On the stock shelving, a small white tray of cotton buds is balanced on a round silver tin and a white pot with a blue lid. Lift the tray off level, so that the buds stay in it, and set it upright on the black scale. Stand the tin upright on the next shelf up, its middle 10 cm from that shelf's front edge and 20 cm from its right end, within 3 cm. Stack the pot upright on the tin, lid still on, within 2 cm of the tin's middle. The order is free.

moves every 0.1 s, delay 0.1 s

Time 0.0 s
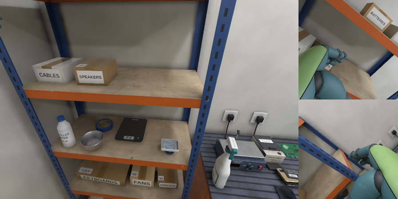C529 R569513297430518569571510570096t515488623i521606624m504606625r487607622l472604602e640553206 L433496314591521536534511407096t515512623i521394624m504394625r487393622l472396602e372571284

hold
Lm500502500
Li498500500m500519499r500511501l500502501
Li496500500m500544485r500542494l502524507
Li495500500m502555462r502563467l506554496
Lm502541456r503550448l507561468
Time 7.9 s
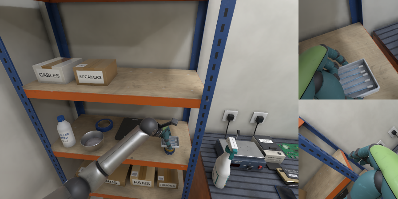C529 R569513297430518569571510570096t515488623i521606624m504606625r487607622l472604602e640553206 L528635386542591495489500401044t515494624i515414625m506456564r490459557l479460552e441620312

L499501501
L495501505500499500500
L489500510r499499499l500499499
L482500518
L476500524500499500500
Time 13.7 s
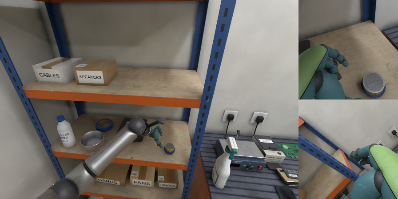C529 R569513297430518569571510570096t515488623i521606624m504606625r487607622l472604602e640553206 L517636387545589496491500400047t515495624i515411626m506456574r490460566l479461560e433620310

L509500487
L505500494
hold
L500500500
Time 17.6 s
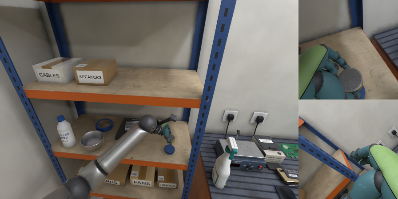C529 R569513297430518569571510570096t515488623i521606624m504606625r487607622l472604602e640553206 L528631386545589495490500401027t515482624i515424625m506455563r490458557l478458551e442620313

L495492485500503500500
L492486475500504500500
L491481467501505499500
L490476463501506500500e479498496
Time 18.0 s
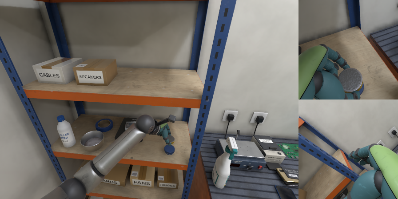C529 R569513297430518569571510570096t515488623i521606624m504606625r487607622l472604602e640553206 L526627380545589494486500401027t515482624i515424625m506455562r490458556l478458551e438620311

L489472461500507500500e480495499
L489467462500507500500e483493501
L489464464500507500500
L490462467499507500500
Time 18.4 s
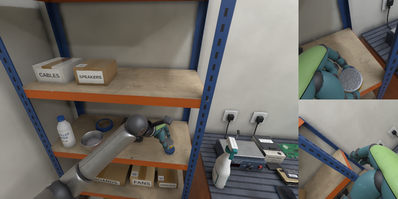C529 R569513297430518569571510570096t515488623i521606624m504606625r487607622l472604602e640553206 L521615363545589491477502403027t514482624i515424625m506455562r490458556l478458551e429619310

L491459470499507500500
L491456474499507499500
L491453478500506499500
L492450484500506500500
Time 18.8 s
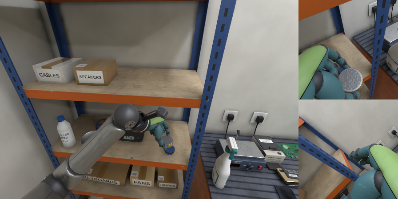C529 R569513297430518569571510570096t515488623i521606624m504606625r487607622l472604602e640553206 L517598350544589486467502405027t514482624i515424625m506455562r490458556l478458551e427614314

L493449489500505500500e504467526
L494448496500504499500e492454527
L494449502500504499500e489450524
L494451511e492451520
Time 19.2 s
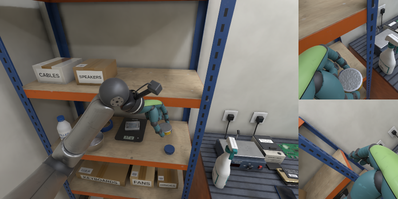C529 R569513297430518569571510570096t515488623i521606624m504606625r487607622l472604602e640553206 L514576344544588484461503408027t514482624i515424625m506455562r490458556l478458551e427599325

L496452519500501499500e500458517
L497458529
L498466537500499500500
L500477544500497500500
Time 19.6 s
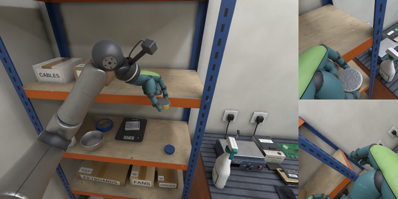C529 R569513297430518569571510570096t515488623i521606624m504606625r487607622l472604602e640553206 L512556352544588483459503409027t514482624i515424625m506455562r490458556l478458551e428581333

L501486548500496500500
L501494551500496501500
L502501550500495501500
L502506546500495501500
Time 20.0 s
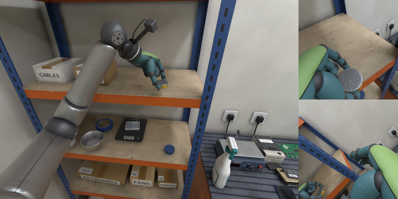C529 R569513297430518569571510570096t515488623i521606624m504606625r487607622l472604602e640553206 L512549373544588484463502407027t514482624i515424625m506455562r490458556l478458551e433574336

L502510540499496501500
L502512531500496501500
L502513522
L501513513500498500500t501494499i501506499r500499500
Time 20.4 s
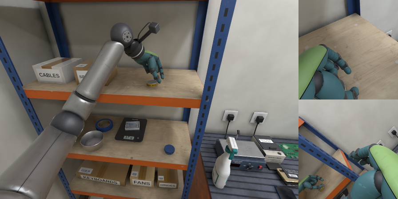C529 R569513297430518569571510570096t515488623i521606624m504606625r487607622l472604602e640553206 L513552390543589485468500405013t515473623i516434624m506455562r490458556l478458551e438571337

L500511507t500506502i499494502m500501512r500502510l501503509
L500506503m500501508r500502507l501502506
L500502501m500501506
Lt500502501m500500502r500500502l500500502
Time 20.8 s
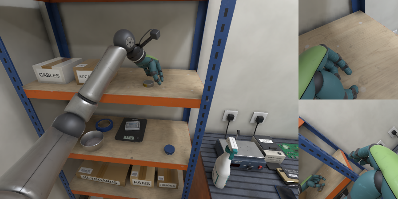C529 R569513297430518569571510570096t515488623i521606624m504606625r487607622l472604602e640553206 L513556394544589486470500405015t515475624i516432625m506457570r490459563l479461557e438573337

L500500500m500500502
L499499500t500502500i500497500m500500502r500500502
L495493500t500508500i500492500m500500502r500500502l501500501
L489487500t500513500i500487500m500500502
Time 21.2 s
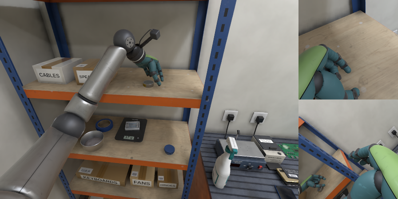C529 R569513297430518569571510570096t515488623i521606624m504606625r487607622l472604602e640553206 L512556394543589486470500405020t515478624i515428625m506457573r490459565l478461559e438573337

L477485500t500517500i500484500
L467486500t500512500
L465491500
L468496501
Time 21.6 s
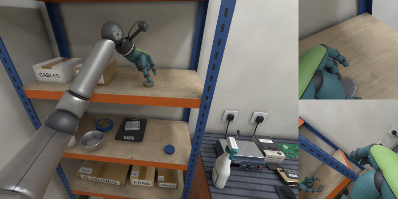C529 R569513297430518569571510570096t515488623i521606624m504606625r487607622l472604602e640553206 L502550394544589486470500405045t515495625i515411626m506457574r490459566l479461559e434570337

L476499501
L483500500
L492500499
hold
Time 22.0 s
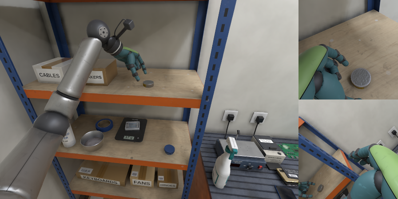C529 R569513297430518569571510570096t515488623i521606624m504606625r487607622l472604602e640553206 L492549394544589486470500405047t515496625i515411626m506457574r490459566l479461559e427570335

hold
L507501502t500498500i500502500
L514503504
L517508504t500494500i500506500m500500499r500500498l500500499
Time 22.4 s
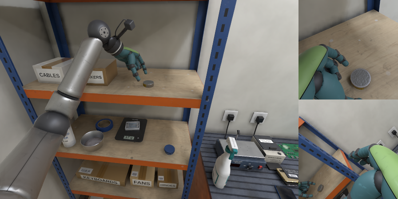C529 R569513297430518569571510570096t515488623i521606624m504606625r487607622l472604602e640553206 L494549395544589486470500405046t515495625i515412625m506457574r490459566l479461559e428570335

L516513503t500497500i500503500m500499500r500501500l500501500
L511515503t500496500i500504500r501500500l500500499
L506515502t500501500i500499500m500500501r500500501l500500501
L502513500t500501500
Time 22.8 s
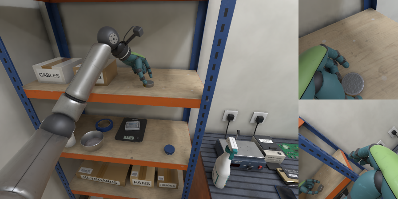C529 R569513297430518569571510570096t515488623i521606624m504606625r487607622l472604602e640553206 L500555396543589486470500405040t515491625i515416626m506456574r490460566l479461559e431572335

L500510500t500501500
L499506500
hold
hold
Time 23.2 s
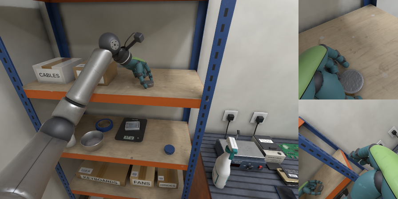C529 R569513297430518569571510570096t515488623i521606624m504606625r487607622l472604602e640553206 L500559396543589486470500405041t515492625i515415626m506456575r490460566l479461560e430575335

Lt500498500i500502500
Lt500492500i500508500
Lt500489500i500512500
Lt500490500i500512500
Lt500491500i500505500
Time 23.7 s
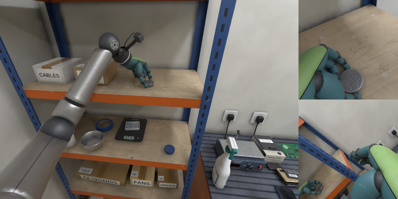C529 R569513297430518569571510570096t515488623i521606624m504606625r487607622l472604602e640553206 L500559396544589486470500405029t515484625i515423626m506456575r490460566l479461560e430575335

Lt500500499m500500499
Lt501496499i501507499m500500497r500500498l500500498
Lt501492498i501512497r500500497l501500497
Lt501490499i501511498m500500497
L501497500t501487498i501512498m500500497r500500497l501499497
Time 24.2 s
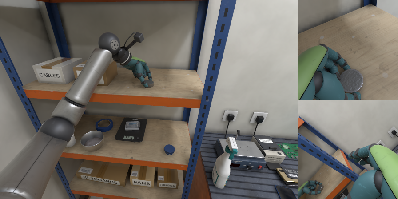C529 R569513297430518569571510570096t515488623i521606624m504606625r487607622l472604602e640553206 L500559396543589486470500405028t515484624i515426625m506456572r490460565l479461558e430575335

L501494500m500500497r500500497
L500491500m500500497l500500498
L500490500m500500497r500500497l500500498
L500491499
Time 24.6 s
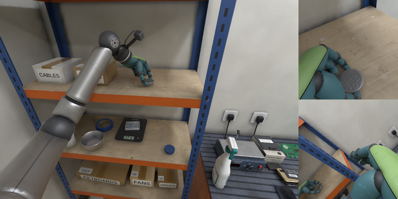C529 R569513297430518569571510570096t515488623i521606624m504606625r487607622l472604602e640553206 L500556396544589486470500405027t515484624i515426625m506456569r490460561l479460555e430574335

L500494500m500500497r500499497l500499498
L500496500
Lm500500497r500499498l500499498
hold
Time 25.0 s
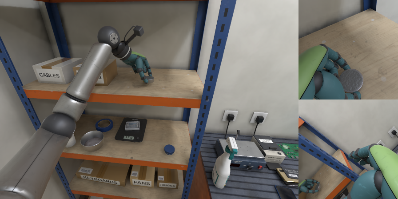C529 R569513297430518569571510570096t515488623i521606624m504606625r487607622l472604602e640553206 L500554396544589486470500405027t515483624i515426625m506456565r490459558l478460553e431572336

hold
L506500499m500499499r500499499l500499499
L513501498
L519501498
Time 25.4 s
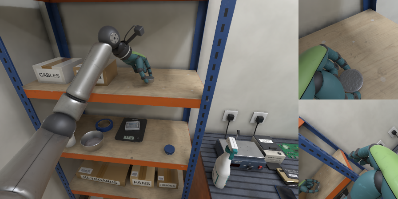C529 R569513297430518569571510570096t515488623i521606624m504606625r487607622l472604602e640553206 L501554396544589486470500405027t515483624i515426625m506456563r490459557l478459551e432572336

L522502497r499499499
L521503497
L516503498
L511505498
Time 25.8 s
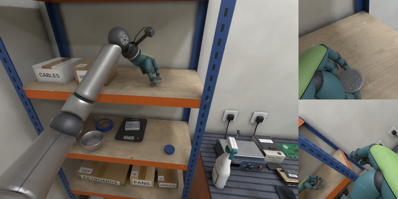C529 R569513297430518569571510570096t515488623i521606624m504606625r487607622l472604602e640553206 L509555395544589486470500405028t515483624i515426625m506455563r490458556l478458551e437572337

L508506498
hold
L501501500
hold
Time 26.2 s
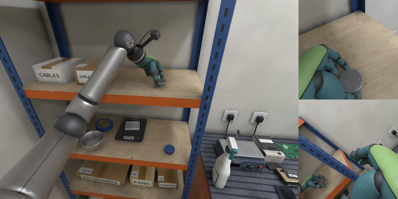C529 R569513297430518569571510570096t515488623i521606624m504606625r487607622l472604602e640553206 L513557394543589486470500405028t515483624i515426625m506455563r489457556l478458551e439573337

hold
L500501500
L500503500
L500505500
L500505500
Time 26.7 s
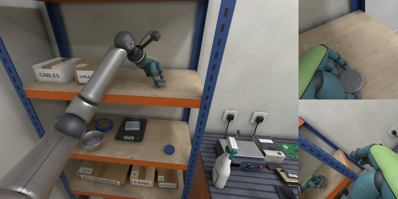C529 R569513297430518569571510570096t515488623i521606624m504606625r487607622l472604602e640553206 L513558394544589486470500405028t515483624i515426625m506455563r489457556l478458551e439574337

L500505500
L500505500
L500500500
hold
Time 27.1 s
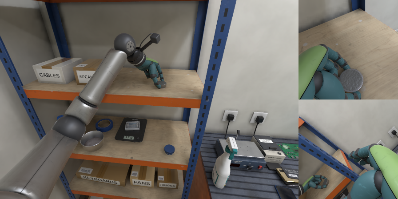C529 R569513297430518569571510570096t515488623i521606624m504606625r487607622l472604602e640553206 L513559394544589487470500405028t516483624i515426625m506455563r489457556l478458551e438575337

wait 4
L500499500t500490499i501511498
Lt500495500i500505500
L500499500t500501500i500499500
L500497500
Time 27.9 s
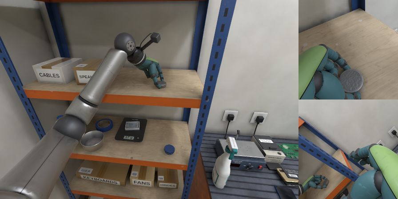C529 R569513297430518569571510570096t515488623i521606624m504606625r487607622l472604602e640553206 L513559394544589486470500405029t515484624i515425626m506455563r489457556l478458551e438575337

L500492498t500501500i500498500
L499486493t500502500i500498500
L498483484501501500500t500504500i500496500
L497483475501502500500t500509500i500490500m500501505r500500503l501502504
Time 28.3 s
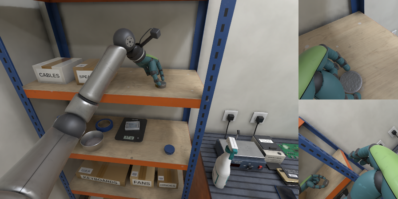C529 R569513297430518569571510570096t515488623i521606624m504606625r487607622l472604602e640553206 L513554392544589486470500405032t515486624i515423626m506455563r489457556l478458551e439573337

L497484463500503500500t500513500i500486500m500502507r500501504l500501503
L497487454500503499500t500510500m500501509r501502507l501502506
L496493449501503499500t500505500m500500506r500500504l500501503e486505496
L496499448m500499504r500499504l500500503e477501495
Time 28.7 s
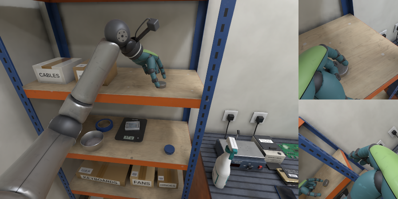C529 R569513297430518569571510570096t515488623i521606624m504606625r487607622l472604602e640553206 L512548375544589486466502406050t515498624i515409626m506457571r490459562l478460556e436573336

L498507448500502500500r500500502l500500502e477502494
L500516450500503500500r500500502e476504492
L503528458m500500501r500501501e475508490
L504538466499500500500r500501501l501500501e479514489
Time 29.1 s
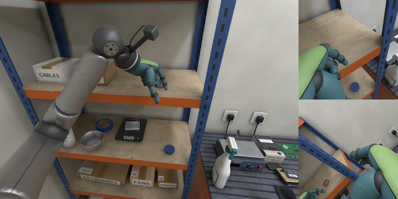C529 R569513297430518569571510570096t515488623i521606624m504606625r487607622l472604602e640553206 L511553353544589486464504407051t515499624i515408626m506456573r490459564l478460558e426575334

L506545476498499501500r500501501
L508550486499498501500r500501501
L508552496499497501500
L508553503499497501500l500501501
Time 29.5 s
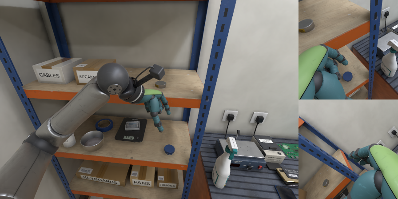C529 R569513297430518569571510570096t515488623i521606624m504606625r487607622l472604602e640553206 L514573344543589486466502406051t515499624i515408626m506456574r490460566l479460559e419583329

L508552509499496501500e496529486
L507551514499496501500e498529485
L507549518499496500500e498523486
L506548522499495500500
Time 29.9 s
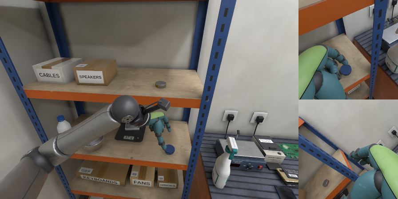C529 R569513297430518569571510570096t515488623i521606624m504606625r487607622l472604602e640553206 L518595349543589487471500404051t515499624i515408626m506456574r490460566l478461560e416595322

L505547526500495500500
L505546529500495500500
L504544531500495500500
L504542532500494500500
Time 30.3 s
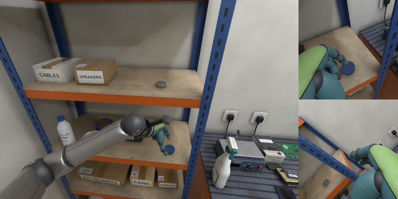C529 R569513297430518569571510570096t515488623i521606624m504606625r487607622l472604602e640553206 L520616360544589489478499403051t515499624i515408626m506456574r490460566l478461560e416603318

L503539533501494500500
L503538532501495500500
L503532528501495499500
L502527523501496499500
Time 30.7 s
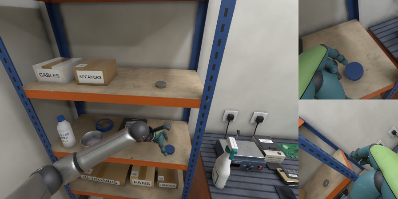C529 R569513297430518569571510570096t515488623i521606624m504606625r487607622l472604602e640553206 L521633374544589493485499401051t515499624i515408626m506456574r490460566l478461560e421609316

L502519516501497500500
L501512511
L501505506
L500502502500499500500
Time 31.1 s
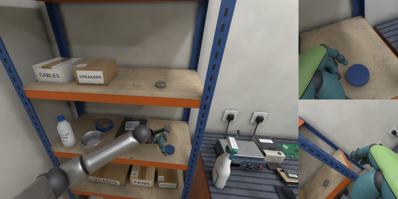C529 R569513297430518569571510570096t515488623i521606624m504606625r487607622l472604602e640553206 L522641381545589495489500401051t515499624i515408626m506456574r490460566l478461560e424612315

hold
hold
L505500504t500497500i500502500e504497504
L510502508
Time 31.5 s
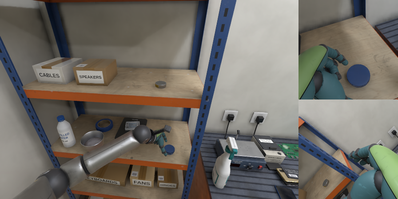C529 R569513297430518569571510570096t515488623i521606624m504606625r487607622l472604602e640553206 L522641381545589495489500401051t515499624i515408626m506456574r490460566l478461560e425612315

L513507510t500492500i500507500m500500498r500499498l500499498
L513511510t500499500i500500499m500500501r500499500l501500500
L509514507t500495500i500504500m500500499l501500499
L504514503t500502500i500498500m500500501r500500501l500500501
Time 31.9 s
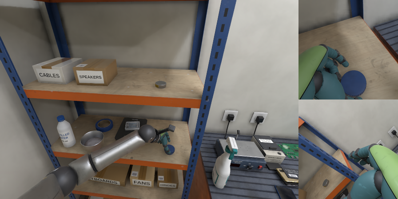C529 R569513297430518569571510570096t515488623i521606624m504606625r487607622l472604602e640553206 L527644385545589495489500401044t515494624i515412625m506456574r490459565l479461559e431612317

L501513501t500502500
L500511500
hold
hold
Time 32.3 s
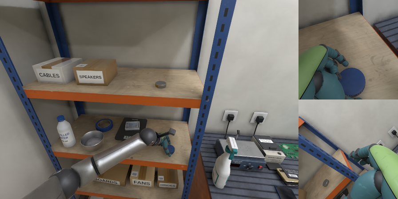C529 R569513297430518569571510570096t515488623i521606624m504606625r487607622l472604602e640553206 L528649386545589495489500401046t515495624i515411625m506456574r490459566l478461560e432614316

L500500500
Lt500495500i500505500
Lt500490500i500511500
Lt500489500i500512500
Lt500490500i500506500
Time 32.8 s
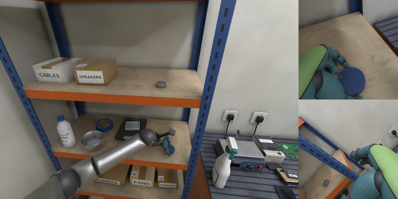C529 R569513297430518569571510570096t515488623i521606624m504606625r487607622l472604602e640553206 L528650386545589495489500401036t515489625i515419626m506456574r490459566l478461560e432614316

Lt500501500i500501500
Lt500498500i500506500m500500499r500500499l501500499
Lt501493499i501511499m500500497r500500497l501500497
Lt501489499i501511499
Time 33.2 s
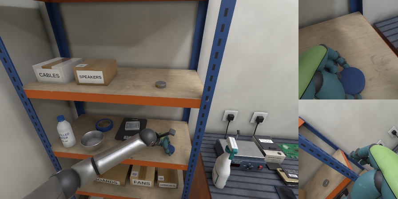C529 R569513297430518569571510570096t515488623i521606624m504606625r487607622l472604602e640553206 L528650386545589495489500401034t515488625i515421626m506456574r490459565l479461559e432614316

L500497500m500500497r500500497l501500497
L500492500t500487498i501513498m500500497r500500497l501500497
L500486501m500500497
L500480500m500500497r500500497l500500498
